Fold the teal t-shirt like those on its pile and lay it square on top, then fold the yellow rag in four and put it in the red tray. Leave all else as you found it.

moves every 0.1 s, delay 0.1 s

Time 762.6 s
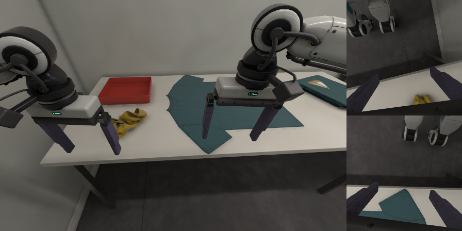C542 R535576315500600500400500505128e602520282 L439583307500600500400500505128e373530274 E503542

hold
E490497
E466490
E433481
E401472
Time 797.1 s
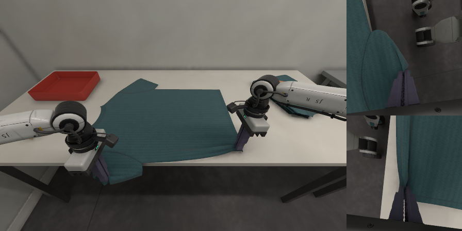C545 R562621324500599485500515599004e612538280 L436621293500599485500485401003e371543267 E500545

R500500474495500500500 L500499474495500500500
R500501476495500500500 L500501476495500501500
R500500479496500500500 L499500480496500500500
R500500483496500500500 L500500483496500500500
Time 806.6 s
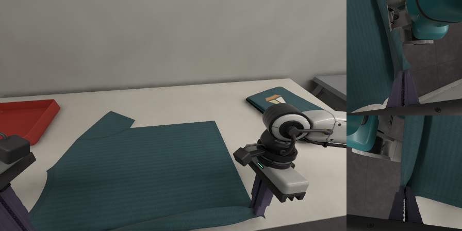C545 R552610271504593463489537592004e619537271 L427584254505593462511462408003e360530242 E500545

hold
hold
hold
hold
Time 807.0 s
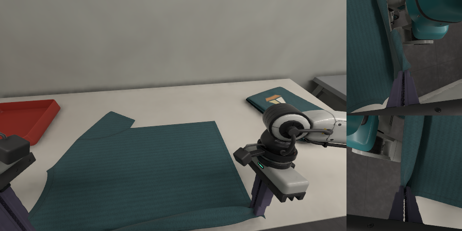C545 R552610271504593463489538592004e619537270 L427584254505593462511462408003e360530242 E500545

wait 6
R500501502496500499500 L499503509496500500500
R499502506492500499500 L498506521492500499500
R498503511490500499500 L496512534490500499500
R498504513490500499500 L494516543490500499500
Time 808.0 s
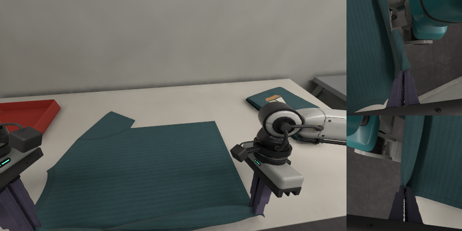C545 R552611273505589456489545589004e616538275 L427586260506589455511455412003e362530250 E500545

R499506513490500499500 L494519545491500499500
R499507512490500499500 L495522542492501499500
R499507510491500498500 L496528536493501499500e517507532
R499508507491500498500 L496534532493500499500e518509530
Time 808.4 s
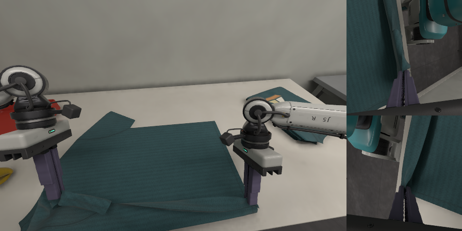C545 R551613278506581442490558581004e610542281 L424595279507581442510441420003e369533265 E500545

R499510505491500499500 L497540528494500499500e520514528
R500510504491500499500 L497542525494500500500
R500508503492500499500 L498535519494500500500
R500505502492499499500 L499525512494500499500
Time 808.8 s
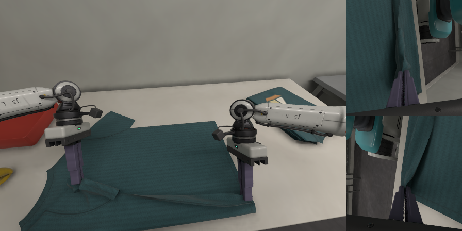C545 R551617280508572431492569572004e604546286 L423611290508573433509432427003e378540277 E500545

L499513506
R500501500
R500500499500500500500
hold
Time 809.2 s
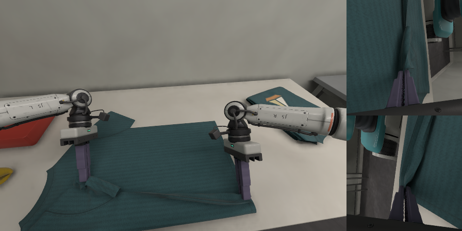C545 R551618281509569428491573568004e602547287 L422616293509571430509429430003e380542280 E500545

hold
hold
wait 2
R500501499 L501503498
R500503497 L501506495
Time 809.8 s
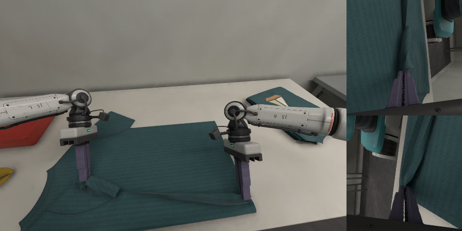C545 R551618281509568428491573568004e602547287 L423617293509571430509430430003e380543279 E500545

R501503496 L500507494
R501502496500500500510 L500506495500500500510
R500502498500500500507 L500504497500500500508
hold
